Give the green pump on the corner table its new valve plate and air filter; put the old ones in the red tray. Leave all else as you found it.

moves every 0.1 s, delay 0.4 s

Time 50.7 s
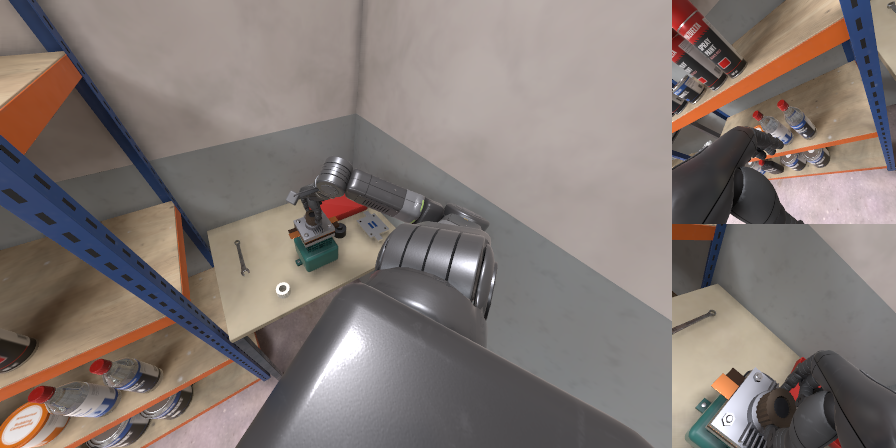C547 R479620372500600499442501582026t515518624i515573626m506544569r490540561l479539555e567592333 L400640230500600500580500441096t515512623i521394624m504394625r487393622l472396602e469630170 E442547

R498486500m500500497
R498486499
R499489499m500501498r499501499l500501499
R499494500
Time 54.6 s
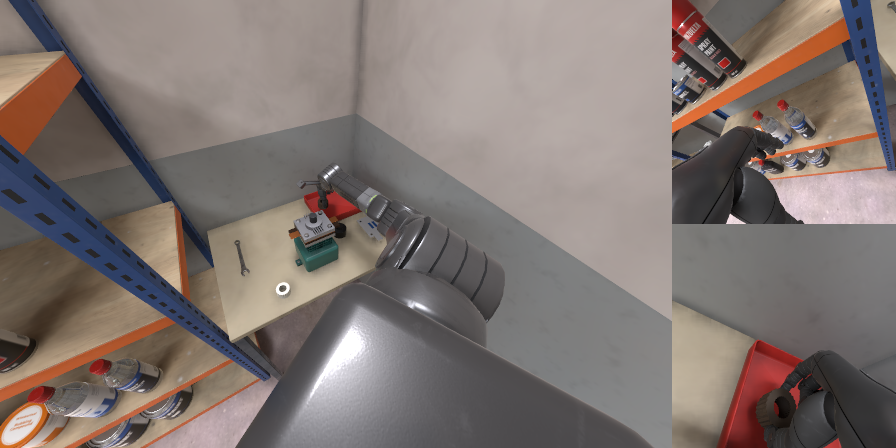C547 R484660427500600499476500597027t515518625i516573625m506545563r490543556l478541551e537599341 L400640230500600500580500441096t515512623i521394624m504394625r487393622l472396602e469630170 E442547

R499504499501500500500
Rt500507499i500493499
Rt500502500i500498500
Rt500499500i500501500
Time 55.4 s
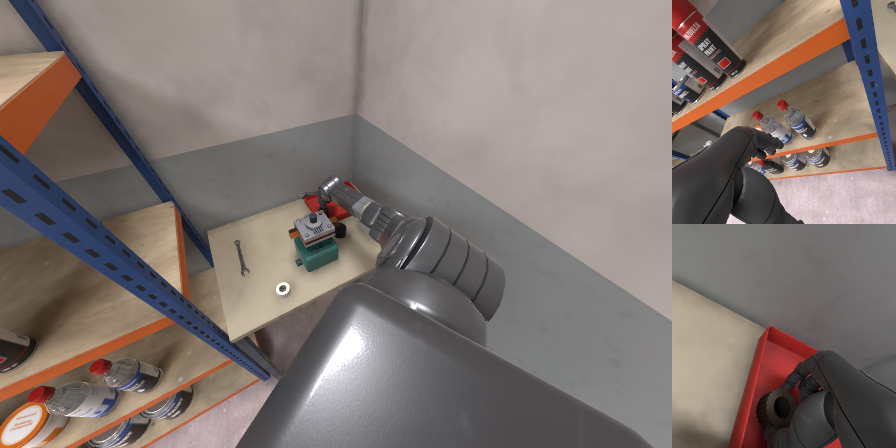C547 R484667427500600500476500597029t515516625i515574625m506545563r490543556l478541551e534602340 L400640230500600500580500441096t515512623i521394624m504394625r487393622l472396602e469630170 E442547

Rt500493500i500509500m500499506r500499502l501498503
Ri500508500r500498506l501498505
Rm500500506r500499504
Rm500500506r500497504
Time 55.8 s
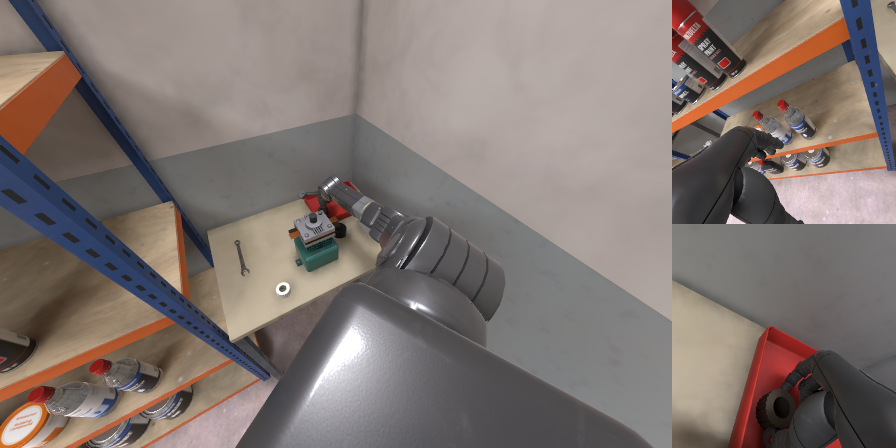C547 R484667427500600500476500597032t515514625i515577625m506545563r490543556l478541551e534602340 L400640230500600500580500441096t515512623i521394624m504394625r487393622l472396602e469630170 E442547

Rr500498503l500500502
R499498499m500500503r500499503
R499491499r500500502l500500502
R500483499m500500501r500500502
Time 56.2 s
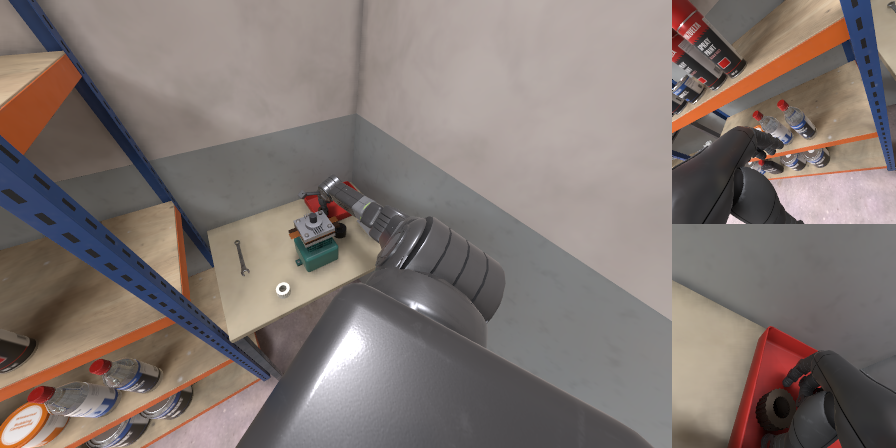C547 R484667427500600500476500597041t515508625i515585625m506544572r490540562l479539556e534602340 L400640230500600500580500441096t515512623i521394624m504394625r487393622l472396602e469630170 E442547

R500479500r500501502l500500502
R499482499
R499489499
hold
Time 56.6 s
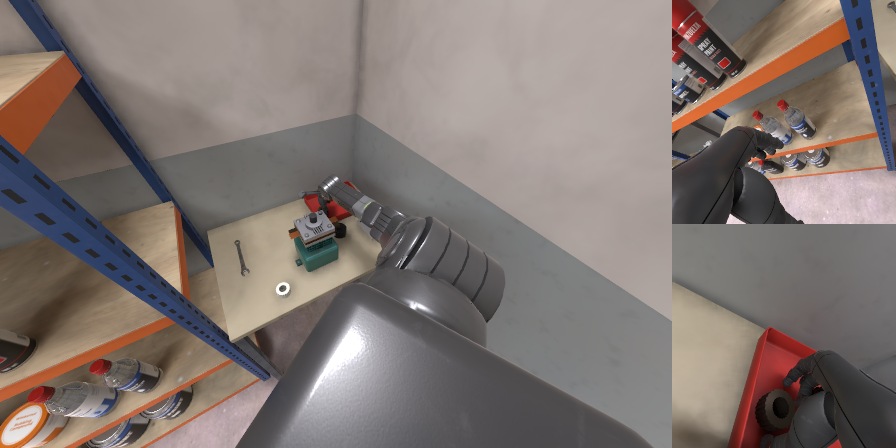C547 R484664427500600500476500597042t515508625i515585625m506544574r490539564l478539558e535601340 L400640230500600500580500441096t515512623i521394624m504394625r487393622l472396602e469630170 E442547

hold
hold
Rt505503500i500504500m500500501
Rt531519499i501519497m499499515r500499505l501500501
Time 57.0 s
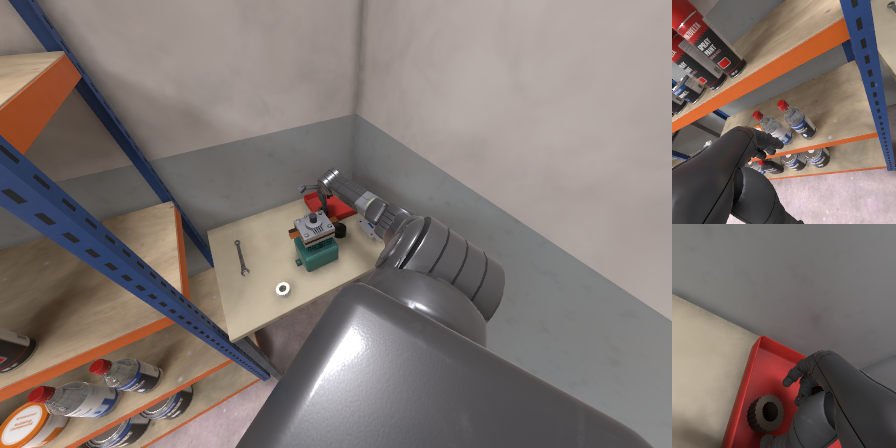C547 R484660427500600500476500597042t515508625i515585625m506544574r490540566l478539559e537600341 L400640230500600500580500441096t515512623i521394624m504394625r487393622l472396602e469630170 E442547

Rt552543486i505537488m498529545r498509535l500500516
Rt550564468i508547477m497581544r494551554l492522541
Rt520573455i509538477m499602515r493595532l481564537
Rt488559461i507521484m500578487r494595497l479578512
Rt480534477i504509491r498558477l487559488
Rt488511493i501500500m501508494l496524487
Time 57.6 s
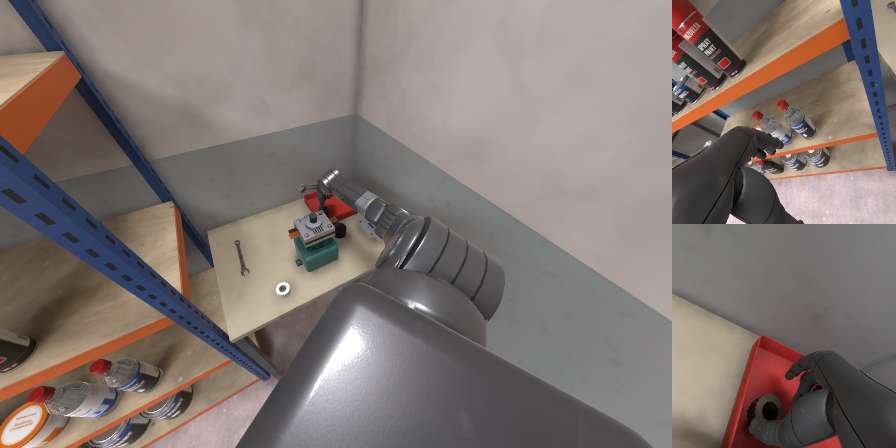C547 R484660427500600500476500597034t556534620i518612619m505554608r490541588l479538569e537600341 L400640230500600500580500441096t515512623i521394624m504394625r487393622l472396602e469630170 E442547

Rt498494504i494479518m500481511r500496503l500505496
Rt496479512i491444530m499433515r502456521l502483510
Rt486465513i492419523m501403483r505411505l512440509
Rt473456503i497428508m502421458r507410466l517424479
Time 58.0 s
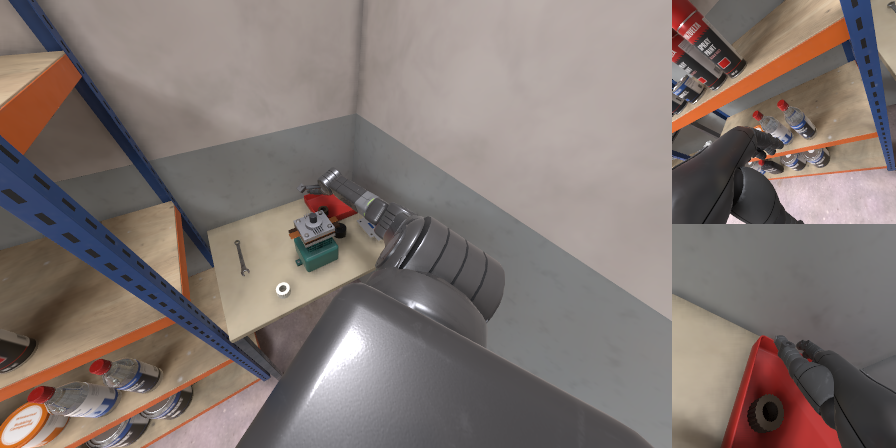C547 R484660427500600500476500597028t558602575i526642598m504647608r482642601l459616592e537600341 L400640230500600500580500441096t515512623i521394624m504394625r487393622l472396602e469630170 E442547

Rt471461494i500457497m503462456r506443447l514442462
Rt479475493m501492479l508479464
Rt490490496m500498493l504498485
Rt497497499i501496499m500500495r500500496l502500494
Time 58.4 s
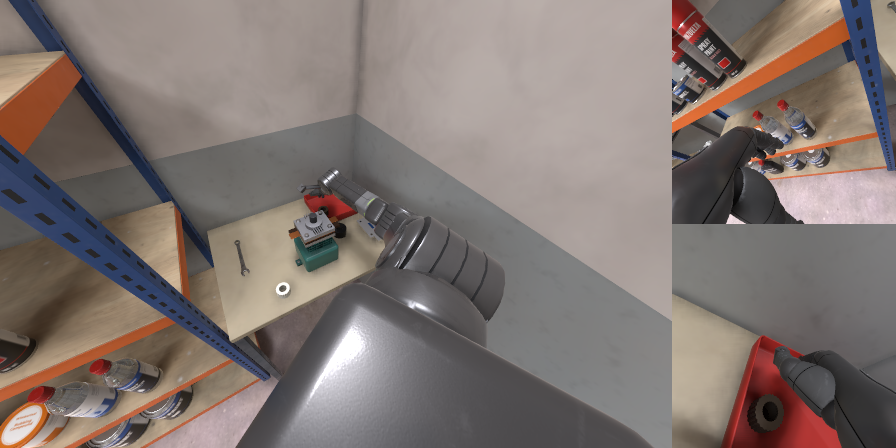C547 R484660427500600500476500597000t548578588i516577629m504562612r485575617l467578604e537600341 L400640230500600500580500441096t515512623i521394624m504394625r487393622l472396602e469630170 E442547

R500493498t498497499i500499500l501500496
R501483495t498498499i500498500
R505472486501501500500i500499500e526492499
R510465471504502500500
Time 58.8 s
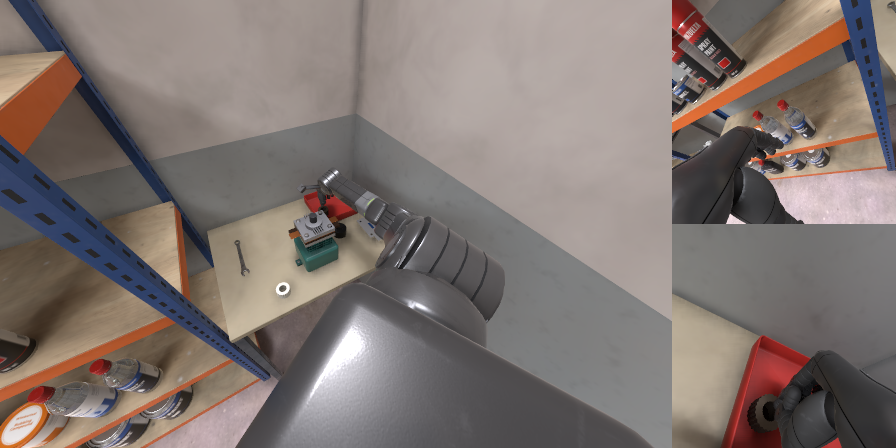C547 R484660427500600500476500597000t523547581i517548625m506543577r490540567l478539563e537600341 L400640230500600500580500441096t515512623i521394624m504394625r487393622l472396602e469630170 E442547

R514463458506504500500i500501500
R516464451508505501500
R516465449508506501500
R513466449507505501500
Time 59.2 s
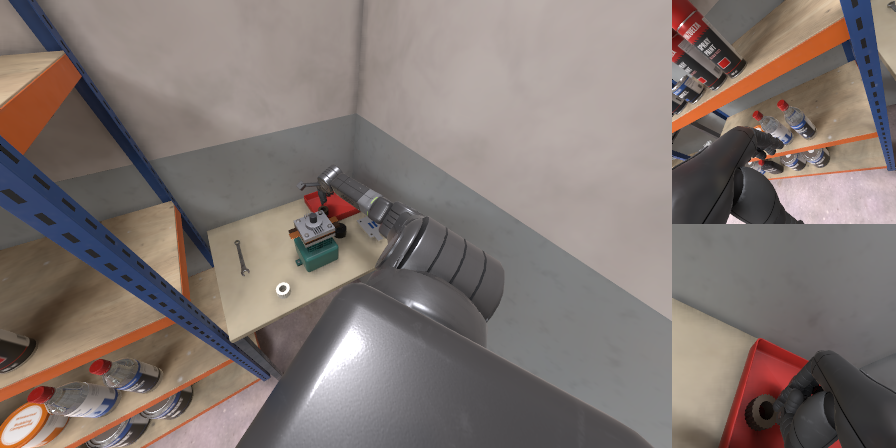C547 R486651422500600502477498597000t521545580i517547624m506544574r490540567l478539560e546598340 L400640230500600500580500441096t515512623i521394624m504394625r487393622l472396602e469630170 E442547

R508465448507505500500
R503465448507505500500i500502501
R497465448508505500500
R491465449508505501500
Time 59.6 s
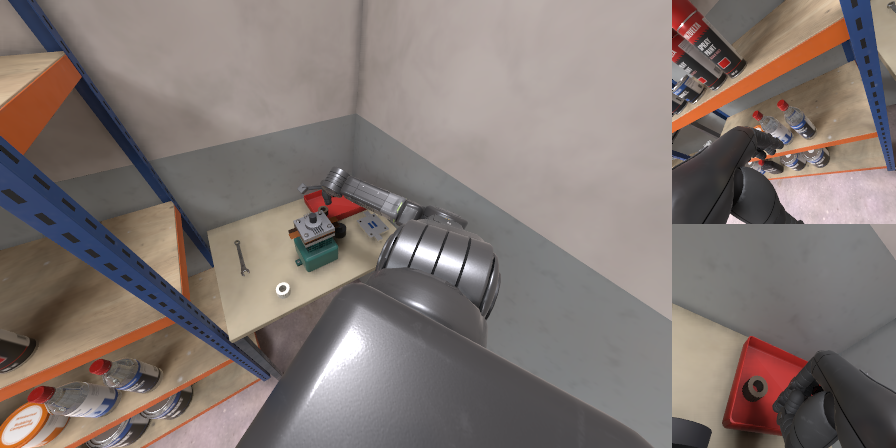C547 R491640406499599512483488598000t521544580i518546624m506544574r490540567l478539560e564596332 L400640230500600500580500441096t515512623i521394624m504394625r487393622l472396602e468630170 E442547

R485467450507506501500
R479467450507506501500e480509508
R475471450508506500500
R473477449509506500500
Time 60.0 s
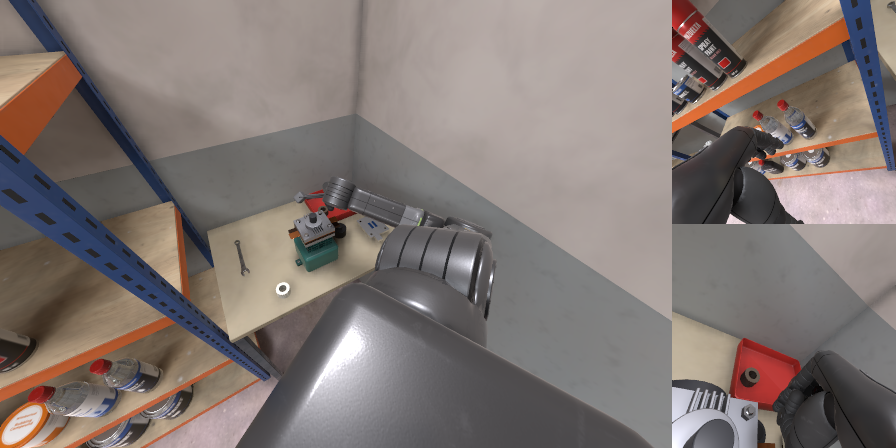C547 R492626387499597523489477597000t521544580i518547624m506544574r490540567l478539560e569598326 L400640230500600500580500441096t515512623i521394624m504394625r487393622l472396602e468630170 E442547

R477497456507505500500
R484522471e484518491
R492537487e502511486
R497535495e508506488
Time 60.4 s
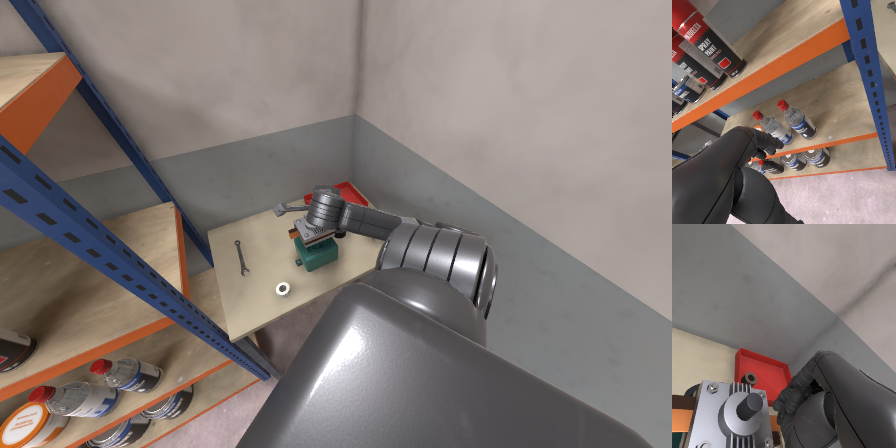C547 R485615368500594533497467594000t521544580i518548625m506544574r490540567l478539560e559603329 L400640230500600500580500441096t515512623i521394624m504394625r487393622l472396602e469630170 E442547

R499522499
R498510500
R498502500
hold
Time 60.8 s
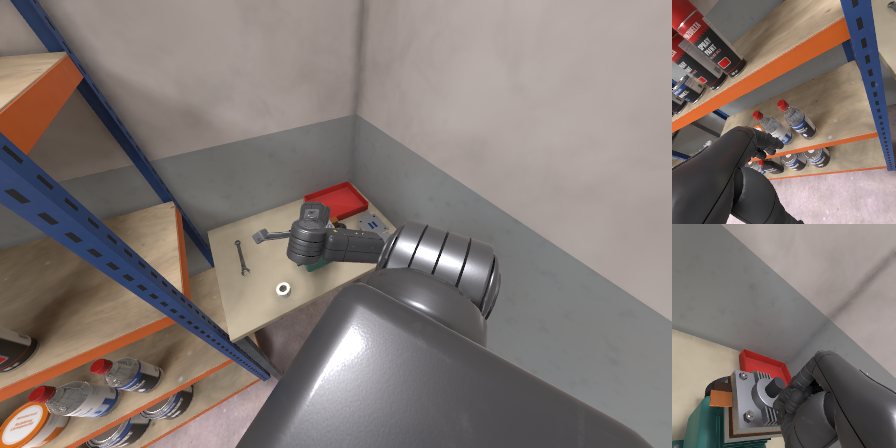C547 R480623358501593538500462593000t521544580i518548625m506544574r490540567l478539560e556609325 L400640231500600500580500441096t515512623i521394624m504394625r487393622l472396602e469630171 E442547

hold
hold
hold
hold
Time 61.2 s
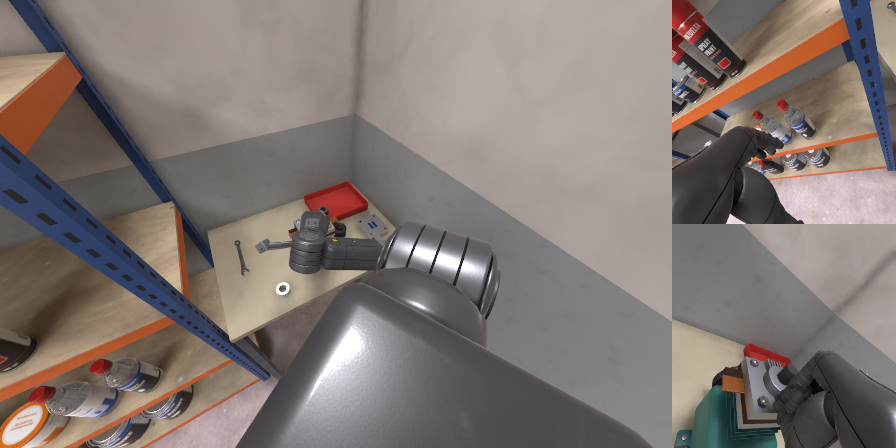C547 R480627358501593537500463593000t521544580i518548625m506544574r490540567l478539560e556609324 L400640230500600500580500441096t515512623i521394624m504394625r487393622l472396602e469630170 E442547

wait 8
R498500500
hold
R498500500
hold
hold
R498502500
R497505501500500501500
R495504504
R492501506
R488499508
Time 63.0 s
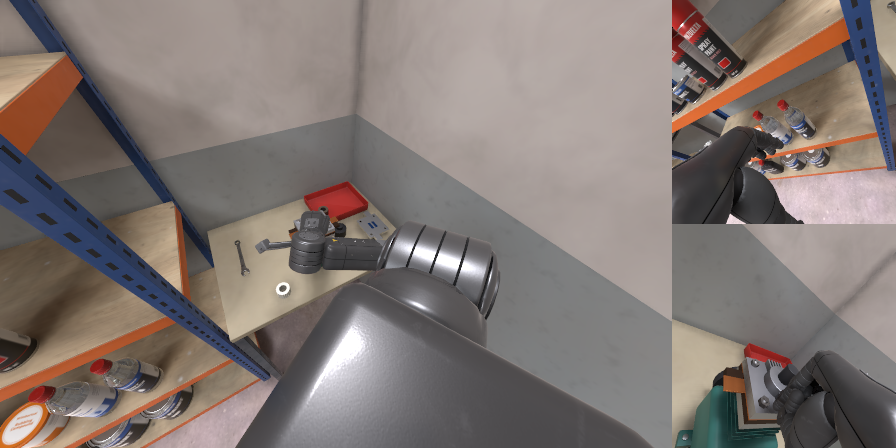C547 R480627358501593537500463593000t521544580i518548625m506544574r490540567l478539560e556609324 L400640230500600500580500441096t515512623i521394624m504394625r487393622l472396602e469630170 E442547

R485500506i499500500
R485501501
R486501496
R490499491i500497499
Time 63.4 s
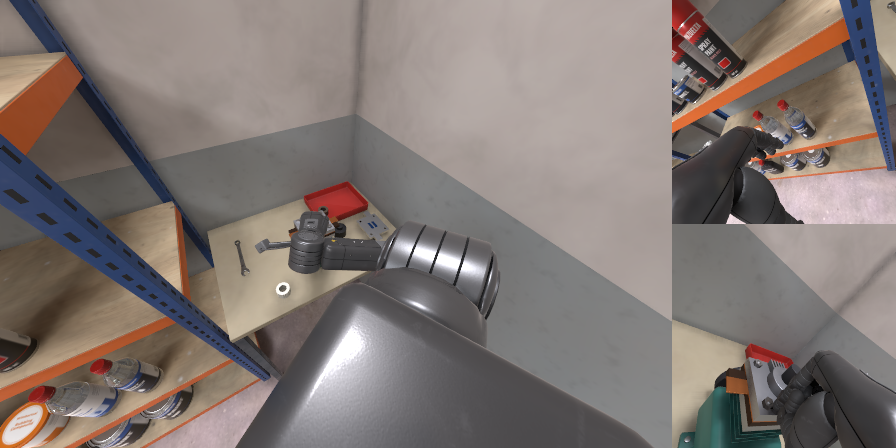C547 R478628360500593538501462593000t521545580i517549625m506544574r490540567l478539560e554610324 L400640231500600500580500441096t515512623i521394624m504394625r487393622l472396602e468630171 E442547

R495499487
R498499484
R501499484e499507491
R510499490e509505487
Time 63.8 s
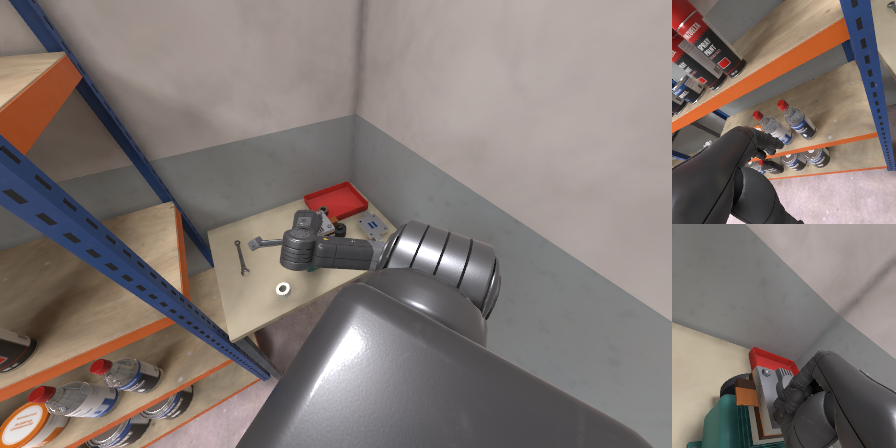C547 R473628359500593537500463593000t521545580i517549625m506544574r490540567l478539560e550612324 L400640230500600500580500441096t515512623i521394624m504394625r487393622l472396602e469630170 E442547

R519500498i500501500e521498489
R519500508
R511499514i500501500
R500499515i500499500
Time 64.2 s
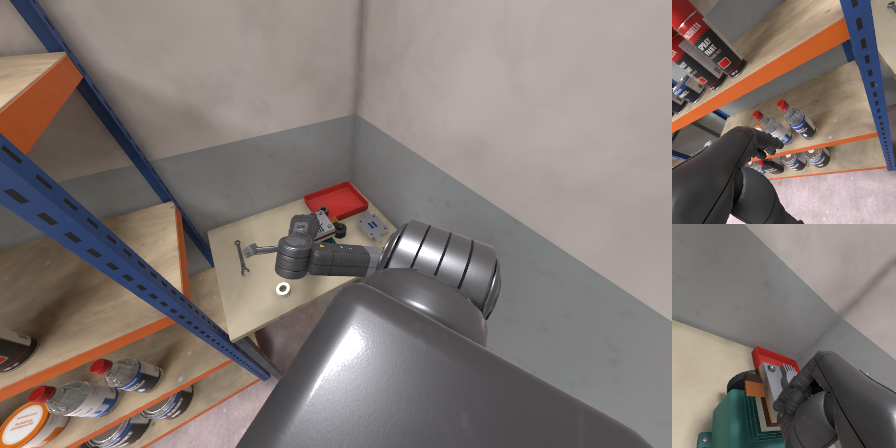C547 R473628354500593537500463593000t521545580i517547624m506544574r490540567l478539560e549615321 L400640230500600500580500441096t515512623i521394624m504394625r487393622l472396602e469630170 E442547

R492499512i500500501
R488500509
R486500506
R485500501
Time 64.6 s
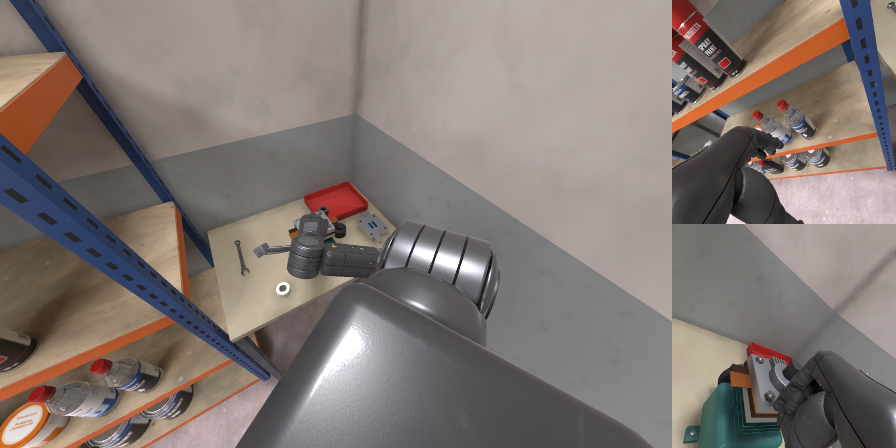C547 R479628358500593537500463593000t521545580i517548624m506544574r490540567l478539560e555612320 L400640230500600500580500441096t515512623i521394624m504394625r487393622l472396602e468630171 E442547

R486500495i500498499
R490500490
R494500487
R498500485
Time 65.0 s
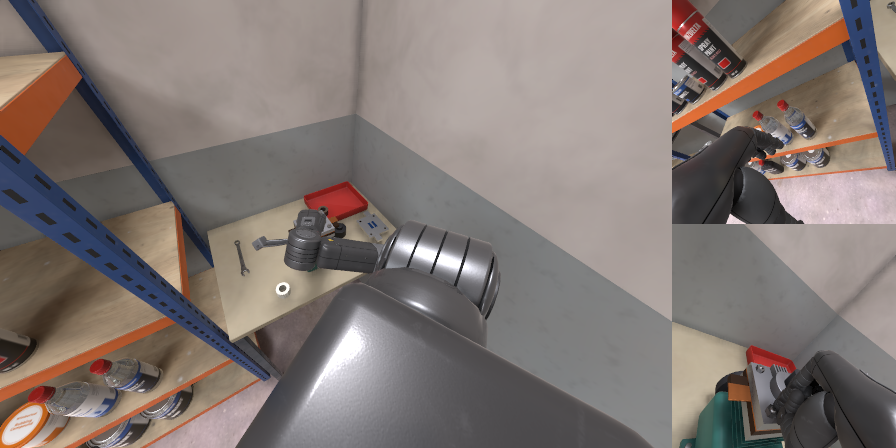C547 R476628361500593537500463593000t521545580i517549625m506544574r490540567l478539560e551613321 L400640230500600500580500441096t515512623i521394624m504394625r487393622l472396602e468630171 E442547

R501499484e499506490
R510499489e509505485
R518499498e520499488
R519500508
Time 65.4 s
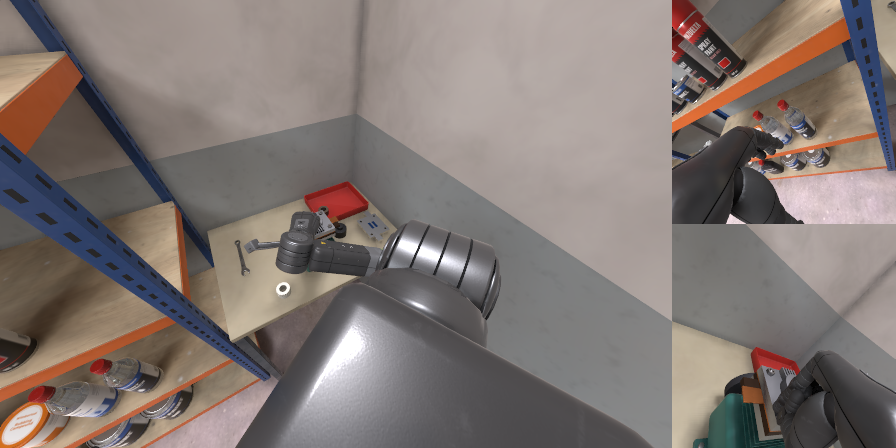C547 R473628358500593537500463593000t521544580i518546624m506544574r490540567l478539560e548616320 L400640230500600500580500441096t515512623i521394624m504394625r487393622l472396602e469630170 E442547

R512500515
R501500515
R493499512
R488499509
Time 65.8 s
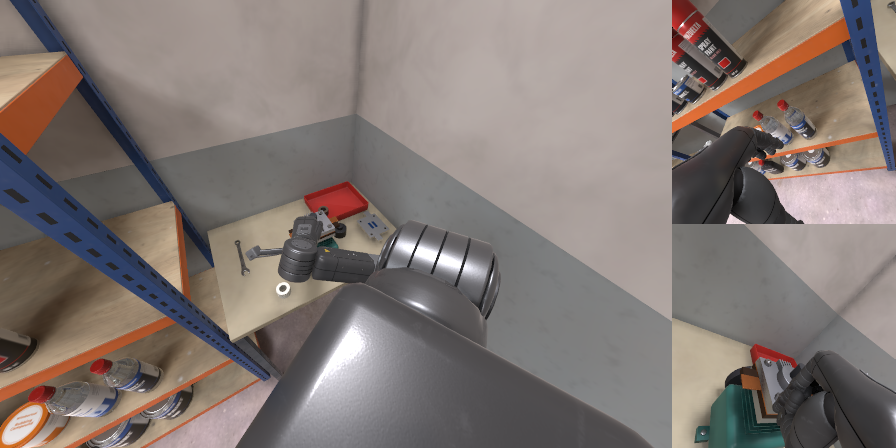C547 R478628355500593537500463593000t521544580i518546624m506544574r490540567l478539560e554616316 L400640231500600500580500441096t515512623i521394624m504394625r487393622l472396602e469630171 E442547

R486499506
R483499502i500502501
R484501496i500502501
R488501490
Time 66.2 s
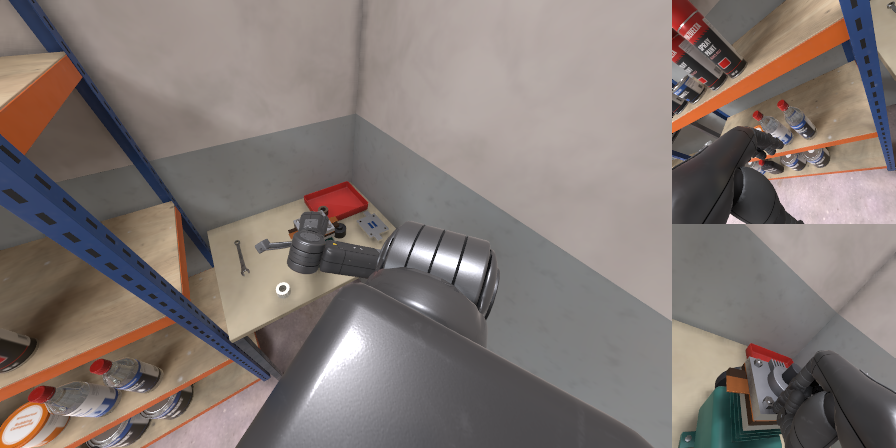C547 R479628360500593537500463593000t521544580i518545624m506544574r490540567l478539560e553615317 L400640231500600500580500441096t515512623i521394624m504394625r487393622l472396602e468630171 E442547

R494500486i500499500
R498499484
R501499484e499506490
R510500490i500499500e509505484
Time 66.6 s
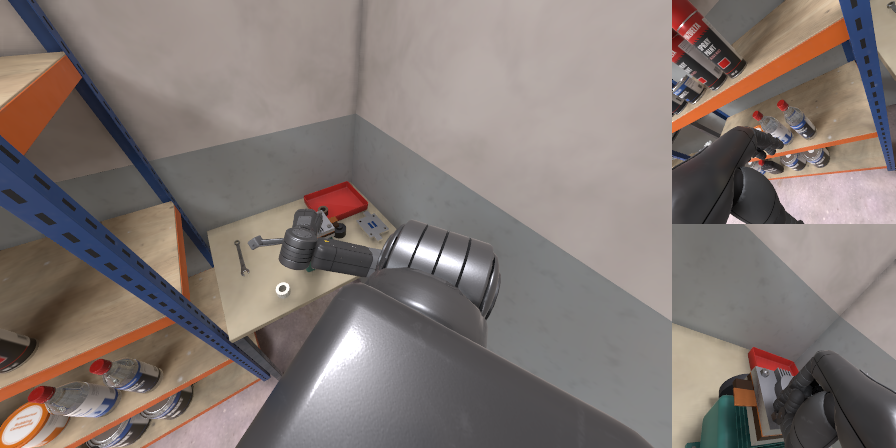C547 R474628360500593537500463593000t521544580i517549625m506544574r490540567l478539560e548617317 L400640230500600500580500441096t515512623i521394624m504394625r487393622l472396602e469630170 E442547

R518500498e519499486
R519499508
R511499514
R501499516
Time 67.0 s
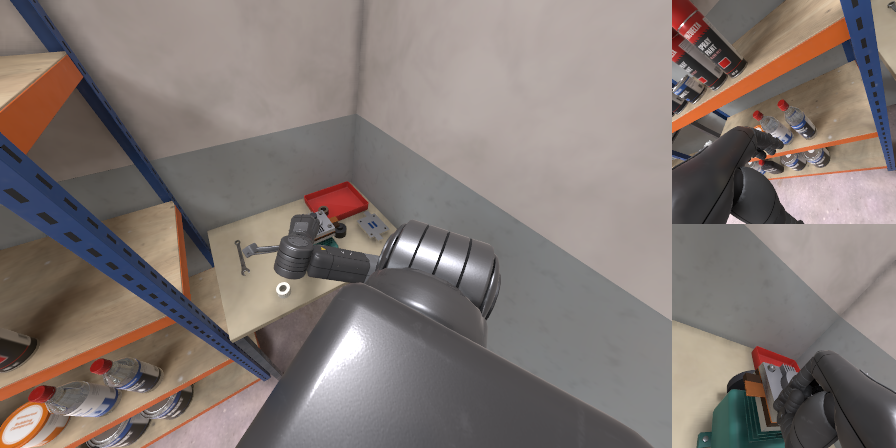C547 R474628354500593537500463593000t521545580i517548625m506544574r490540567l478539560e549619314 L400640230500600500580500441096t515512623i521394624m504394625r487393622l472396602e469630171 E442547

R493500513
R488499509
R485499506
R483500501i500501500
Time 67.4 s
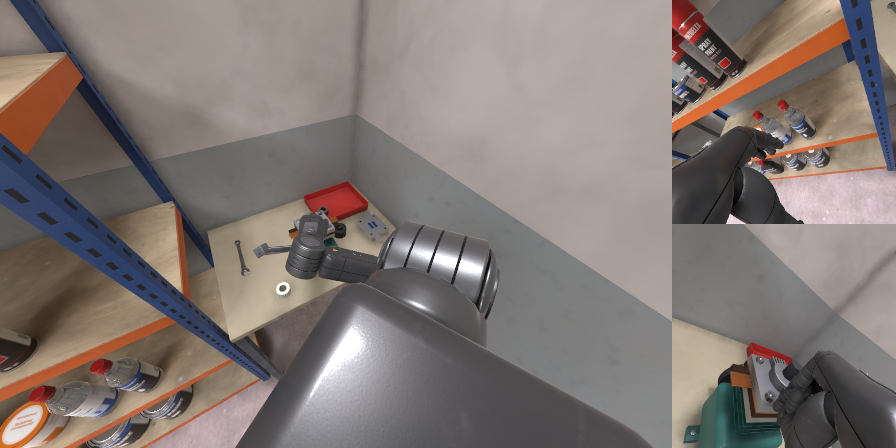C547 R479628358500593537500463593000t521545580i517547624m506544574r490540567l478539560e554617313 L400640231500600500580500441096t515512623i521394624m504394625r487393622l472396602e469630171 E442547

R485500495
R489500490
R494499487i500501500
R498500484
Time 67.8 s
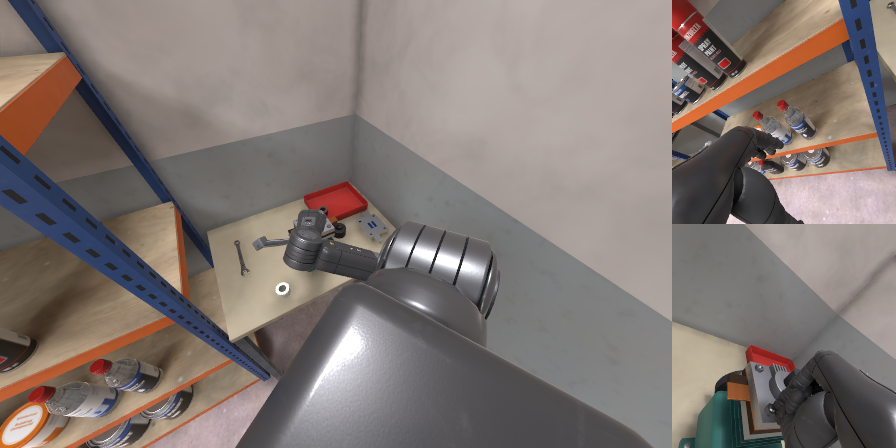C547 R476628361500593537501463593000t521544580i517549625m506544574r490540567l478539560e549618314 L400640231500600500580500441096t515512623i521394624m504394625r487393622l472396602e468630171 E442547

R502499484i500502501e500505489
R510500489e509504484
R518500498e519499486
R519500508
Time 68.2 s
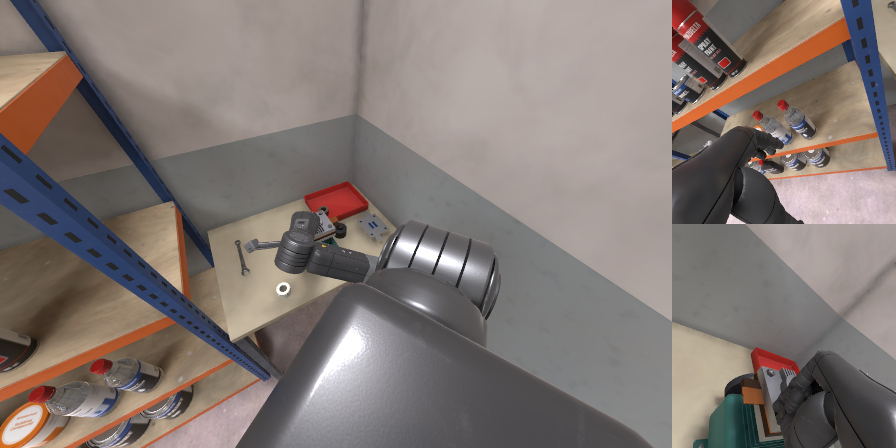C547 R473628357500593537500463593000t521544580i518546624m506544574r490540567l478539560e547620313 L400640230500600500580500441096t515512623i521394624m504394625r487393622l472396602e469630171 E442547

R512499515
R500499515
R492499512
R488499509
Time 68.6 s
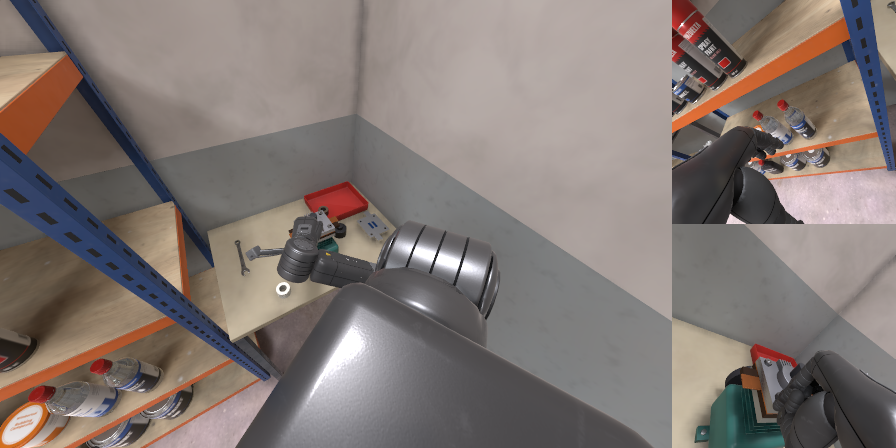C547 R478628355500593537500463593000t521544580i518548625m506544574r490540567l478539560e553620308 L400640231500600500580500441096t515512623i521394624m504394625r487393622l472396602e469630171 E442547

R486499506i500499500
R485500501
R486500496i500497499
R490500490i500496499
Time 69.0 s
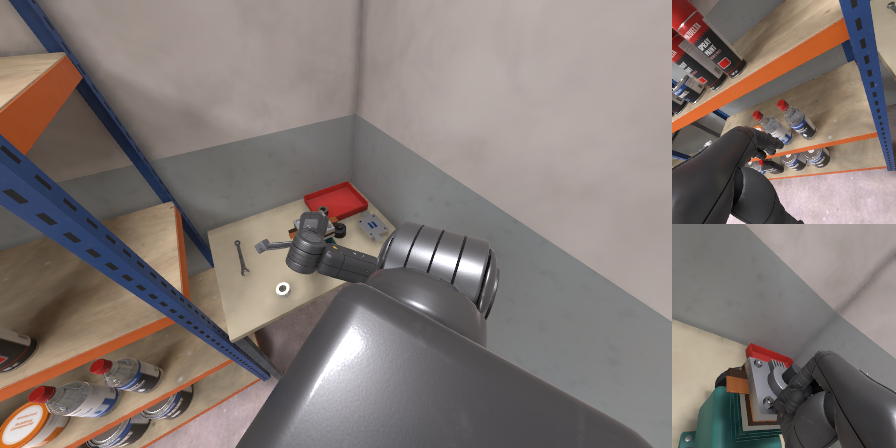C547 R478628360500593537501463593000t521545580i517549625m506544574r490540567l478539560e551620310 L400640231500600500580500441096t515512623i521394624m504394625r487393622l472396602e468630171 E442547

R494499487
R498499484
R501499485e502501496
R510500490i500502501e513497497
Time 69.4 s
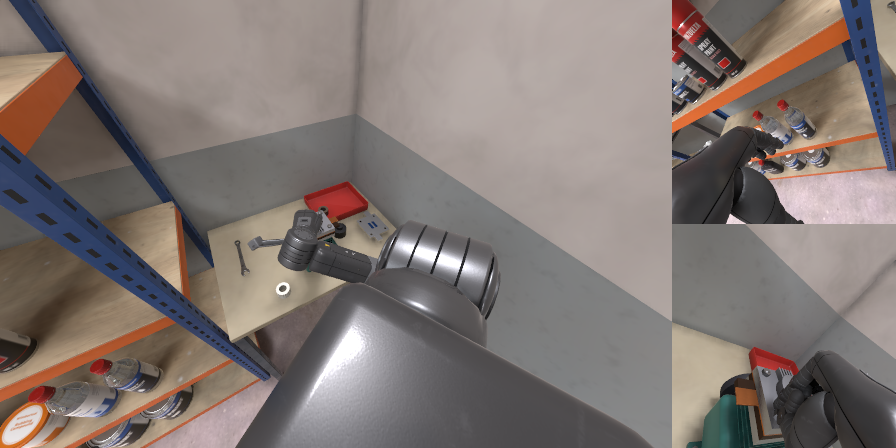C547 R474628360500593537500463593000t521545580i517550625m506544574r490540567l478539560e547621310 L400640230500600500580500441096t515512623i521394624m504394625r487393622l472396602e469630170 E442547

R519500498
R518500508
R511499514
R504499512
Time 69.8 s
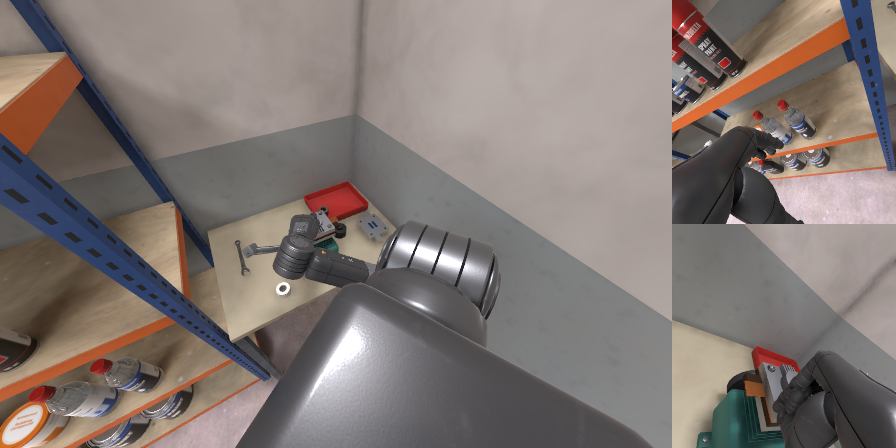C547 R473628354500593537500463593000t521544580i517546624m506544574r490540567l478539560e548622309 L400640231500600500580500441096t515512623i521394624m504394625r487393622l472396602e469630171 E442547

hold
hold
hold
hold
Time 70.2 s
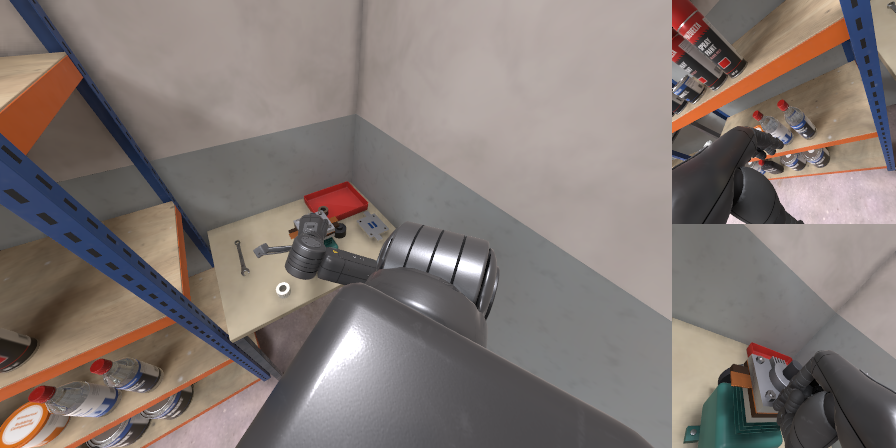C547 R479628358500593537500463593000t521545580i518548625m506544574r490540567l478539560e553619309 L400640230500600500580500441096t515512623i521394624m504394625r487393622l472396602e469630171 E442547

hold
R495500504
R491500507
R488500508
R486499506
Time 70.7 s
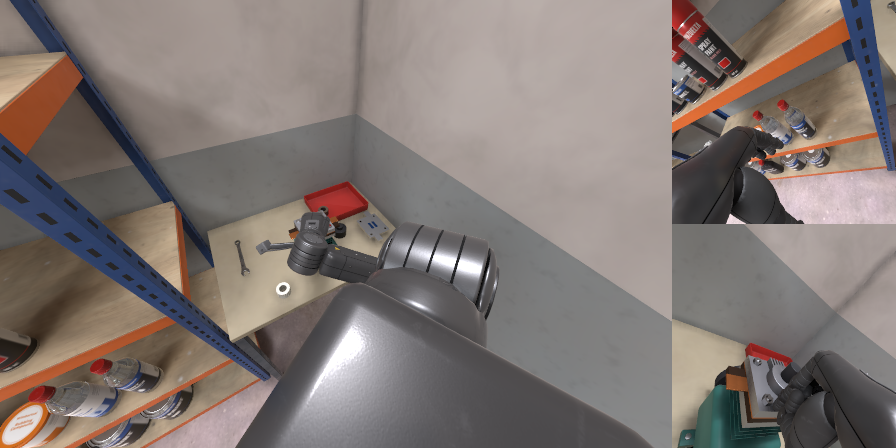C547 R480628358500593537500463593000t521545580i518548625m506544574r490540567l478539560e554619309 L400640231500600500580500441096t515512623i521394624m504394625r487393622l472396602e469630171 E442547

R484499502
R485499496i500497499
R490499490e491503501
R495500487i500497499e496502499
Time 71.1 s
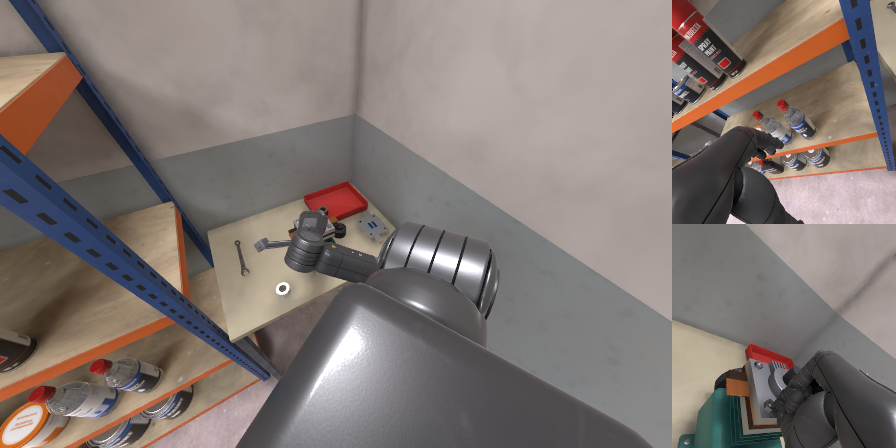C547 R477628360500593537501463593000t521545580i517550625m506544574r490540567l478539560e550620311 L400640231500600500580500441096t515512623i521394624m504394625r487393622l472396602e468630171 E442547

R499500485
R501499485i500499500
R510499490
R518499498i500501500
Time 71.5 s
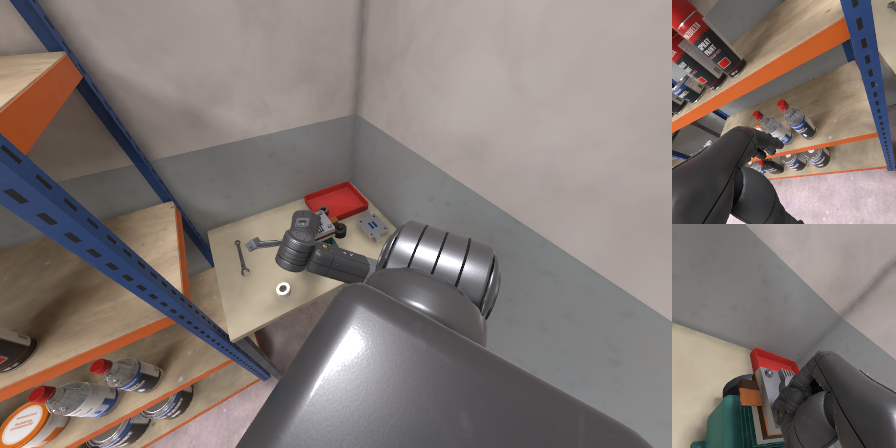C547 R473628358500593537500463593000t521545580i517548625m506544574r490540567l478539560e547621311 L400640230500600500580500441096t515512623i521394624m504394625r487393622l472396602e469630171 E442547

R518500508
R512500514
R501500515
R493499512i500502501
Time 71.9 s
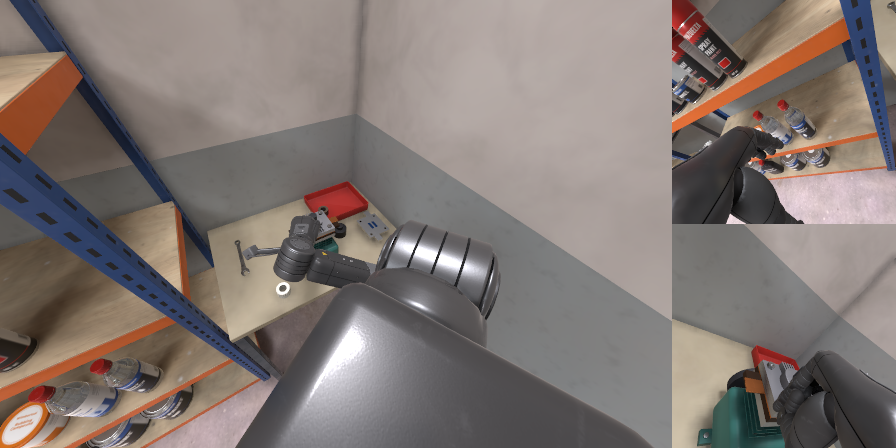C547 R477628354500593537500463593000t521544580i517546624m506544574r490540567l478539560e550621309 L400640231500600500580500441096t515512623i521394624m504394625r487393622l472396602e469630171 E442547

R488499509
R486499507
R483499502i500501500e486502506
R484500496
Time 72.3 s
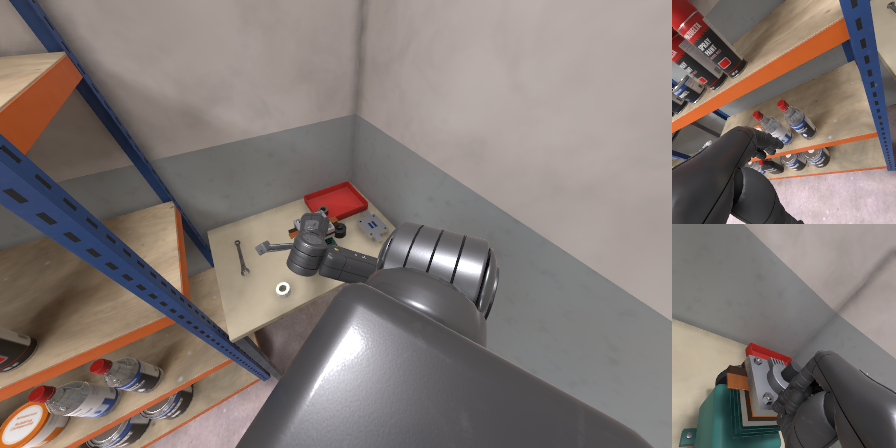C547 R479628359500593537500463593000t521544580i518546624m506544574r490540567l478539560e552619310 L400640231500600500580500441096t515512623i521394624m504394625r487393622l472396602e468630171 E442547

R489499490i500498499
R495500487
R499499484
R502499484
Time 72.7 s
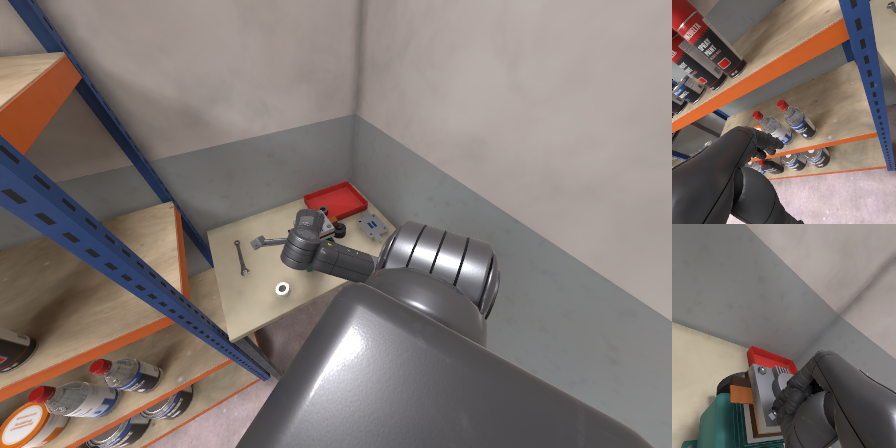C547 R474628360500593537500463593000t521545580i518548625m506544574r490540567l478539560e548620312 L400640230500600500580500441096t515512623i521394624m504394625r487393622l472396602e469630170 E442547

R510499490
R518500498i500502501
R518500508
R511500514e514492507
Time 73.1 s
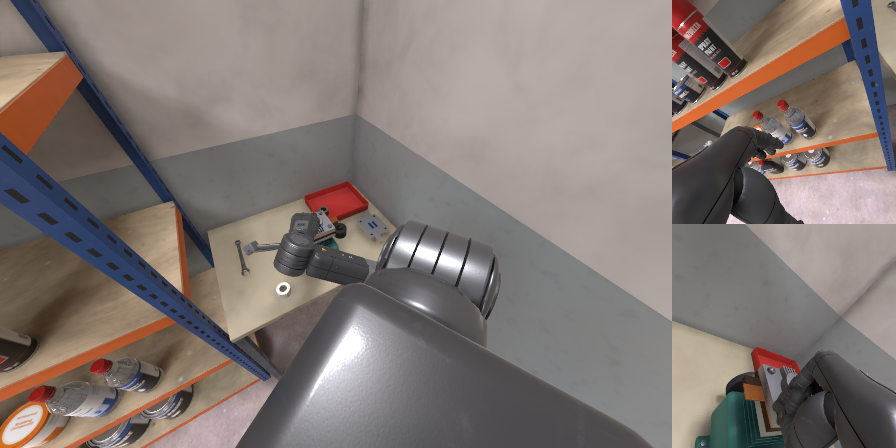C547 R473628356500593537500463593000t521544580i518546624m506544574r490540567l478539560e547622310 L400640231500600500580500441096t515512623i521394624m504394625r487393622l472396602e469630171 E442547

R500499515e502495510
R493499513
R488499509
R486500506
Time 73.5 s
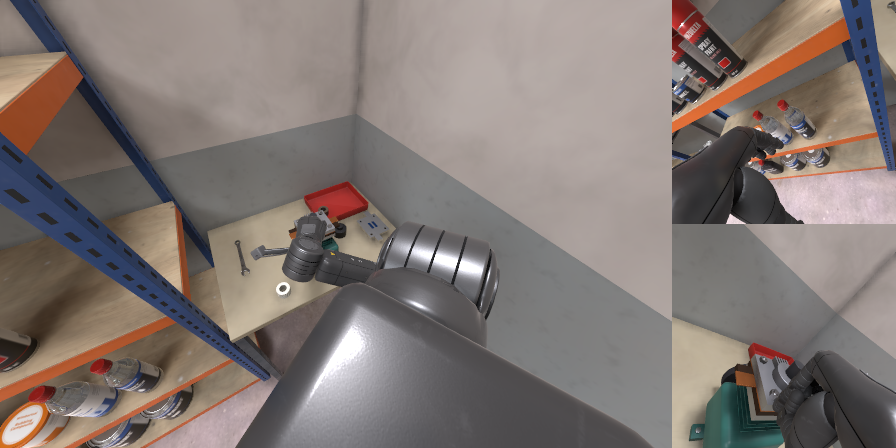C547 R479628356500593537500463593000t521544580i518548624m506544574r490540567l478539560e554619309 L400640231500600500580500441096t515512623i521394624m504394625r487393622l472396602e469630171 E442547

R484500501i500499500
R486500495
R490499490i500496499
R494499487
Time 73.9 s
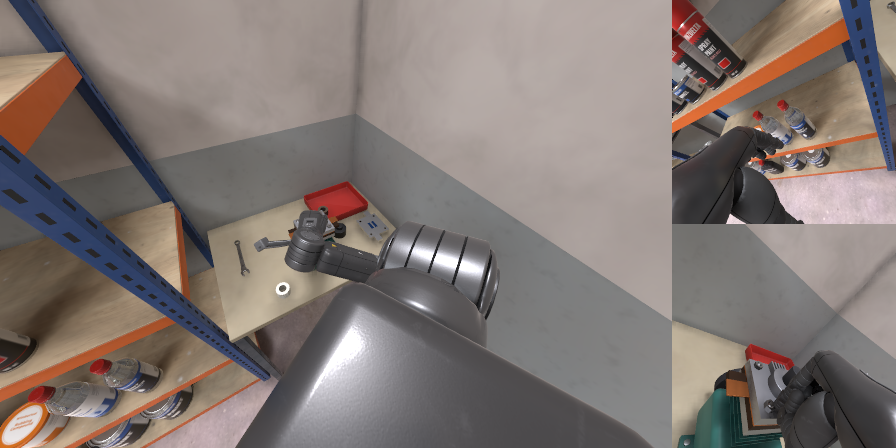C547 R477628361500593537501463593000t521545580i517550625m506544574r490540567l478539560e550619312 L400640231500600500580500441096t515512623i521394624m504394625r487393622l472396602e468630171 E442547

R497499485i500496499
R501499484
R511500489i500501500
R519500498
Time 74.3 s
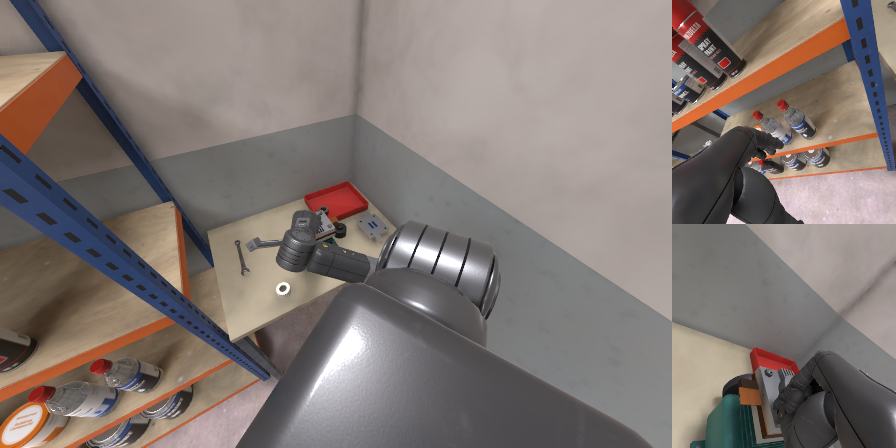C547 R473628359500593537500463593000t521545580i517550625m506544574r490540567l478539560e547621311 L400640230500600500580500441096t515512623i521394624m504394625r487393622l472396602e469630170 E442547

R519500509e523490503
R511499515e514491508
R500499515e502495509
R492499512
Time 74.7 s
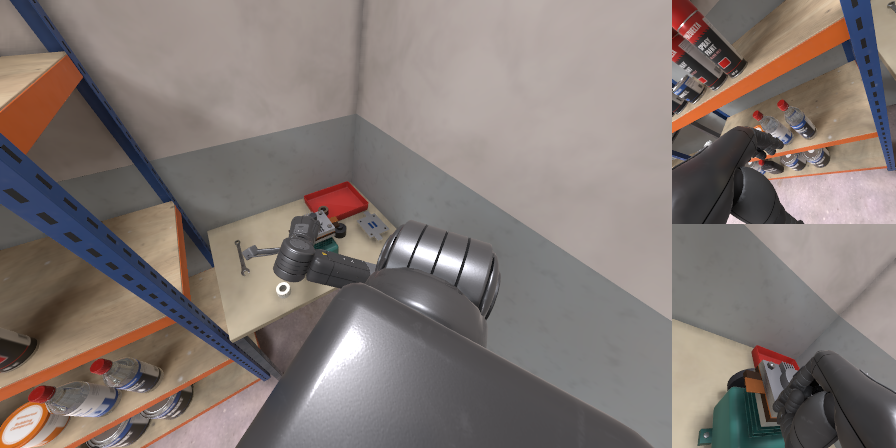C547 R476628354500593537500463593000t521545580i517546624m506544574r490540567l478539560e551621309 L400640231500600500580500441096t515512623i521394624m504394625r487393622l472396602e469630171 E442547

R488499509i499503501
R486500506
R485500501i500502501
R486500496500500499500i500501500
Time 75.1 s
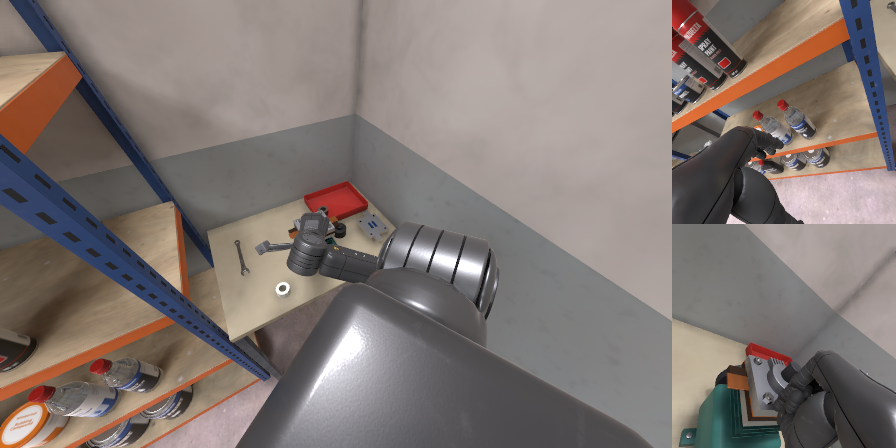C547 R479628359500593537500463593000t521545580i517548624m506544574r490540567l478539560e553618311 L400640230500600500580500441096t515512623i521394624m504394625r487393622l472396602e468630171 E442547

R491499491i500499500
R494499488i501496499
R498500485i500497499
R501499484i500497499
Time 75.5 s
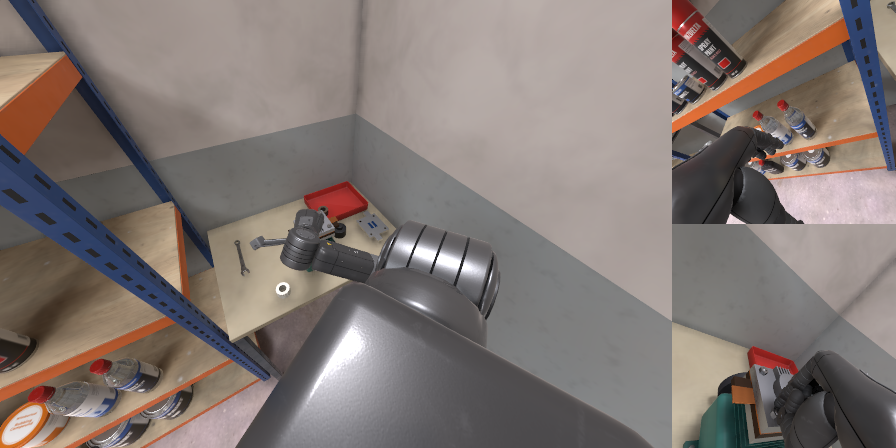C547 R475628361500593537500463593000t521545580i517552626m506544574r490540567l478539560e548620312 L400640230500600500580500441096t515512623i521394624m504394625r487393622l472396602e469630170 E442547

R511499489
R519499498
R519500508i500501500e524489502
R511500515i500501500e515490507
